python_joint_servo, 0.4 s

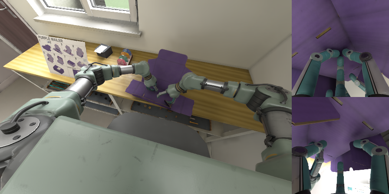R joints 72 28 -101 94 98 -56 -95, 472 -16 52, 0 45 -89, -100 8 4, 73, tips 0 -45 146, 39 21 146, -38 22 147. L joints 62 26 -84 78 97 -69 -123, 544 66 17, 7 -37 -93, 98 -15 13, 10, tips 0 14 147, 9 -6 144, -12 -7 147. Torso joints 420. Base. Head 15 59. Camera 88 17 659, 49 13 -86, 26 -97 0
right.servo_j([1.256, 0.486, -1.760, 1.649, 1.715, -0.969, -1.663])
right.gripper.move(0.073)
right.move_thumb(0.000, -0.045, 0.146)
right.move_index(0.039, 0.021, 0.146)
right.move_middle(-0.038, 0.022, 0.147)
left.servo_j([1.078, 0.459, -1.469, 1.360, 1.691, -1.203, -2.144])
left.gripper.move(0.010)
left.move_thumb(0.000, 0.014, 0.147)
left.move_index(0.009, -0.006, 0.144)
left.move_middle(-0.012, -0.007, 0.147)
torso.move(0.420)
base.move(0.000, 0.000, 0.000)
head.move(0.261, 1.032)

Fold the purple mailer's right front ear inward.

right.servo_j([1.230, 0.418, -1.748, 1.542, 1.916, -1.036, -1.794])
right.move_thumb(0.000, -0.045, 0.147)
right.move_index(0.038, 0.021, 0.146)
right.move_middle(-0.039, 0.023, 0.147)
left.servo_j([1.058, 0.452, -1.472, 1.334, 1.683, -1.191, -2.167])
left.gripper.move(0.037)
left.move_thumb(0.000, 0.015, 0.147)
left.move_index(0.046, -0.022, 0.153)
left.move_middle(-0.013, -0.007, 0.147)
head.move(0.259, 1.032)
